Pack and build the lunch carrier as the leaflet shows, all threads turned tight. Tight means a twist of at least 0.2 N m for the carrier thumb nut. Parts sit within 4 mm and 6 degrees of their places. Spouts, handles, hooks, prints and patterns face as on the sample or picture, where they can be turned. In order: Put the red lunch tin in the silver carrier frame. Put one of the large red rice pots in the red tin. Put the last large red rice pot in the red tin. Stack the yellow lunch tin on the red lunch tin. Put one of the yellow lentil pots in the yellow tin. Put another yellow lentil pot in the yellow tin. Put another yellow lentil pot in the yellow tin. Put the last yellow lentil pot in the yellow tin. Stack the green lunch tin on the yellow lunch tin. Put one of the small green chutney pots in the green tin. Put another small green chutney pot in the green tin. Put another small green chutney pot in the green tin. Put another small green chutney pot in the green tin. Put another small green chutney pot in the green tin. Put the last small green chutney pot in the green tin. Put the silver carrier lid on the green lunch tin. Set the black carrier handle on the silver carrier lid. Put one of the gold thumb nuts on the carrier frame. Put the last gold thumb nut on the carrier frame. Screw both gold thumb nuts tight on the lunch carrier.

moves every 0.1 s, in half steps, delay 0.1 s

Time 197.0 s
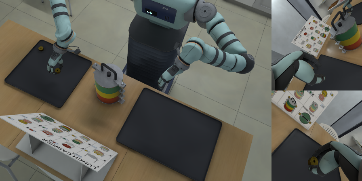C560 R421760429500600500430500429020t512522604i520555605m505555605e423693515 L548726392500600499578501563022t513478605i521444605m506443606e635711414

R542404486t502514496i499492498
R554412480500498500500e514464477
R565422475500496500500e518466468
R575434474500494500500e521470458
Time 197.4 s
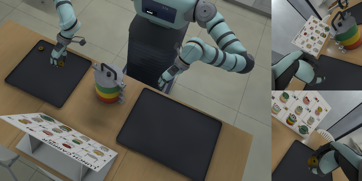C560 R431740425500600500431500428020t512523604i521555605m505555605e425684514 L548726392500600499578501563022t513478605i521444605m506443606e635711414

R582446471500494500500e523474452
R588450467500496500500
R590456467500496500500
R590456467500496500500
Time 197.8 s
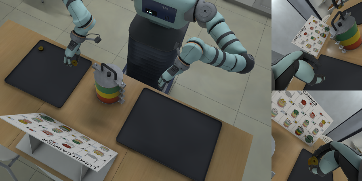C560 R450729418500600500434500425020t512523604i521555606m505555605e430678504 L548726392500600499578501563022t513478605i521444605m506443606e635711414

R590458469500496500500
R590458469498496500500
R590458467498496500500
R590458467500494500500
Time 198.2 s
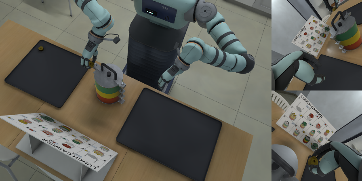C560 R469720410500600500436500423020t512523604i521555606m505555605e440672492 L548726392500600499578501563022t513478605i521444605m506443606e635711414

R588458469
R590464469498494500500
R590474469498494500500
R579500472500496498500
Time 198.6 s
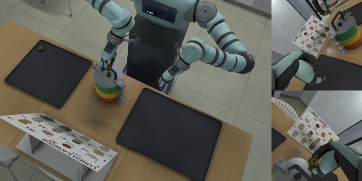C560 R489713403499600500439500421020t512523604i521555606m505555605e453666481 L548726392500600499578501563022t513478605i521444605m506443606e635710414

R565526477
R542550484498498500500
R523562492
R510550501
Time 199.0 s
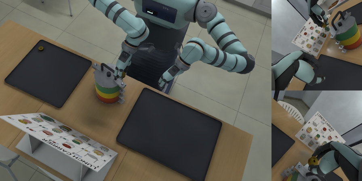C560 R502720398500600500440500420020t512523604i521555606m505555605e464669472 L548726392500600500578501563022t513478605i521444605m506443606e635711414

R502530504
R500512504
hold
hold
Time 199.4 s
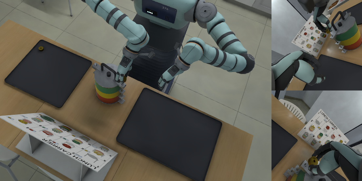C560 R503727398500600500440500420020t512523604i521555606m505555605e464672469 L548726392500600499578501563022t513478605i521444605m506443606e635710414

hold
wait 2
R496498504t502513497i498491497
hold
hold
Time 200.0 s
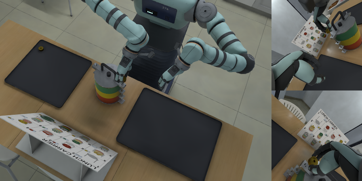C560 R503727398500600500440500420020t512523604i520555605m505555605e464673470 L548726392500600500578501563022t513478605i521444605m506443606e635711414

R500496504
hold
R500498504
R500504504500500498500
R500510504500500496500
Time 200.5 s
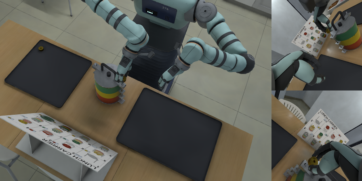C560 R503727398500600500440500420020t512522604i520554605m505555605e463673470 L548726392500600499578501563022t513478605i521444605m506443606e635711414

R500512504500500496500
R500512504500500496500
R500512504
R500510504
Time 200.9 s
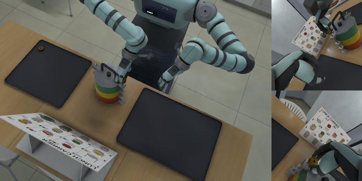C560 R503730398503600500440502420020t512522604i520554605m505555605e462675469 L548726392500600500578501563022t513478605i521444605m506443606e635711414

R500508502
R500506502
hold
R498502504
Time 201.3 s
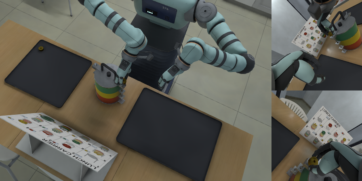C560 R503732398503600500440502420020t512522604i520554605m505555604e462676469 L548726392500600499578501563022t513478605i521444605m506443606e635710414

hold
hold
R500494502
R500488504
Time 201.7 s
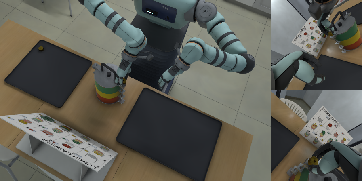C560 R503732398503600500440502420020t512522604i520554605m505554604e462676469 L548726392500600499578501563022t513478605i521444605m506443606e635711414

R498480504
R498472504
R500474504
R500480502
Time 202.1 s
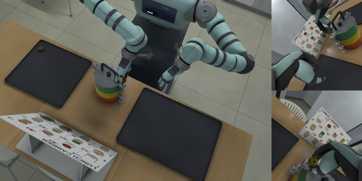C560 R503729398503600500440502420020t512522604i520554605m505554604e462674470 L548726392500600499578501563022t513478605i521444605m506443606e635711414

R500488502
hold
hold
R500502504
R500510504
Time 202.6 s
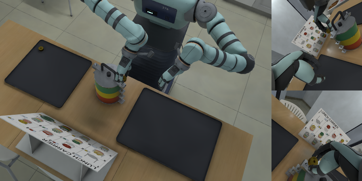C560 R503727398503600500440502420020t512522604i520554605m505554604e463673470 L548726392500600500578501563022t513478605i521444605m506443606e635711414

R502514502500500498500
R502514502
R500510502e495518493
R500510504
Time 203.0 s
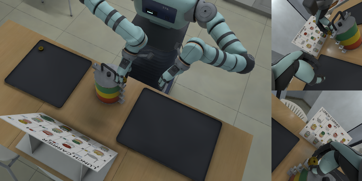C560 R503730398504600501440503420020t512522604i520554605m505554604e462675469 L548726392500600499578501563022t513478605i521444605m506443606e635711414

R500508504
R500504504
R500502504
hold
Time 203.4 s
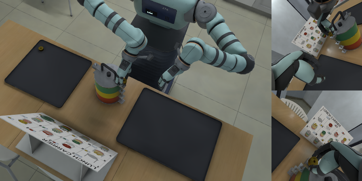C560 R503732398504600500440503420020t512522604i520554605m505554604e462677469 L548726392500600499578501563022t513478605i521444605m506443606e635711414

hold
R500496502
R500488504t502514496m500496499
R500478504
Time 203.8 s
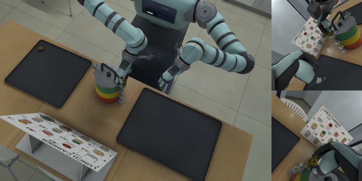C560 R503732398504600501440503420020t512522604i520554605m505554604e462677469 L548726392500600500578501563022t513478605i521444605m506443606e635711414

R500472504
R498476504
R498480502
hold
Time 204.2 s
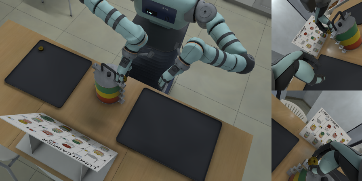C560 R503728398504600501440503420020t512522604i520554605m505555605e462674470 L548726392499600499578501563022t513478605i521444605m506443606e635711414

hold
hold
R498502504
R498510504
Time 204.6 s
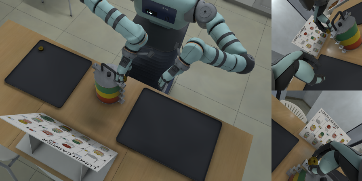C560 R503727398504600501440503420020t512522604i520554605m505555605e462674470 L548726392500600500578501563022t513478605i521444605m506443606e635711414

R496514502
R496512502500500502500
R498510502
R500510504
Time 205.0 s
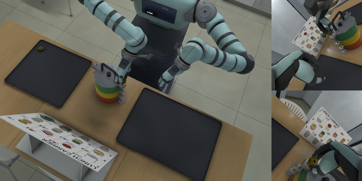C560 R503731398503600501440502420020t512522604i520554605m505555605e462675469 L548726392500600500578501563022t513478605i521444605m506443606e635711414

R500510504
R500508504
hold
hold
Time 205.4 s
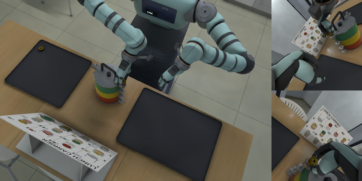C560 R503733398503600501440502420020t512523604i520555605m505555605e462676469 L548726392500600499578501563022t513478605i521444605m506443606e635711414

hold
hold
hold
R500500502
R500506502
